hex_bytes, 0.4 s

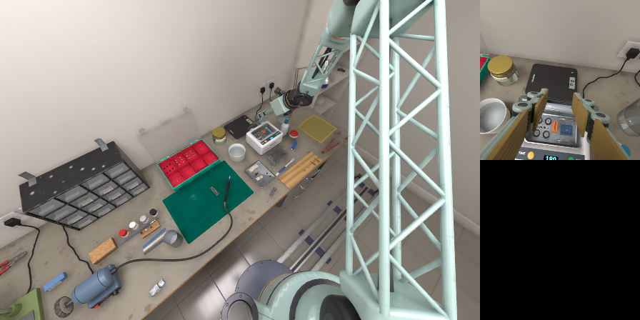R 149 744 850, -41 77 49, 78 1 63, 50. Base. Camera 1758, 0 83 56, 100 0 0

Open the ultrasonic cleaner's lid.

A2E8069808067367FDC05800800800
